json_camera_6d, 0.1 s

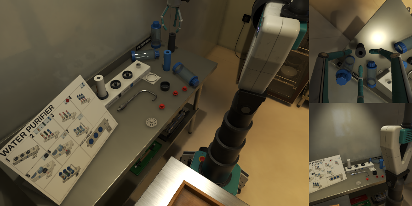R 111 -464 1385, 0 67 74, -39 68 -62, 66, tips 0 -39 200, 34 20 199, -34 20 200. Base. Camera 884, 0 -67 -74
{"arm": {"position": [0.111, -0.464, 1.385], "rotation": [0.921, 0.291, -0.260, -0.391, 0.680, -0.621], "gripper": 0.066, "thumb": [0.000, -0.039, 0.200], "index": [0.034, 0.020, 0.199], "middle": [-0.034, 0.020, 0.200]}, "base": [0.000, 0.000, 0.000]}

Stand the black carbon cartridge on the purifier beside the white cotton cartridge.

{"arm": {"position": [0.112, -0.457, 1.396], "rotation": [0.920, 0.292, -0.260, -0.391, 0.682, -0.618], "gripper": 0.066, "thumb": [0.000, -0.039, 0.200], "index": [0.034, 0.020, 0.200], "middle": [-0.034, 0.020, 0.200]}, "base": [0.000, 0.000, 0.000]}
